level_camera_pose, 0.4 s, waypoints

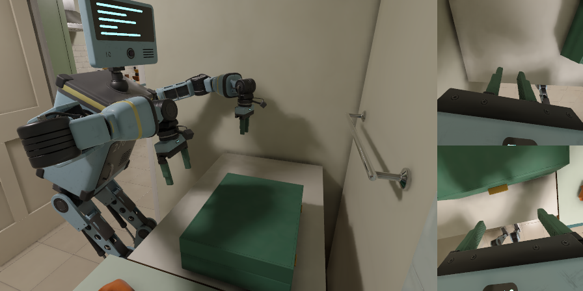R -131 378 733, 19 98 -6, -36 1 -93, 108. L 120 365 1138, 0 100 0, -51 0 -86, 31. Base. Camera 1389, 0 36 93, 100 0 0
R467595433519598494464501407108 L530591534500600500449500414031 B500500500

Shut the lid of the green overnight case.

done
